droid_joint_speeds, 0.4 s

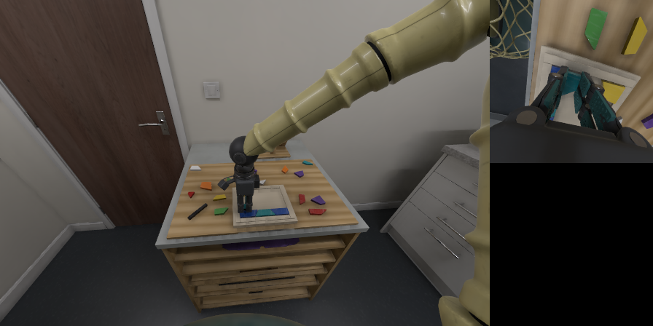R joints 142 16 44 125 -52 -47 -23, 539 7 59, 0 0 -100, 99 10 0, 22. Torso joints 526. Base. Camera 138 1 531, 82 1 -58, 1 -100 0

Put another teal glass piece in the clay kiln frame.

[0.00, 0.00, 0.00, 0.00, 0.00, 0.00, 0.00, 0.67, 0.000, 0.000, 0.000, 0.000]
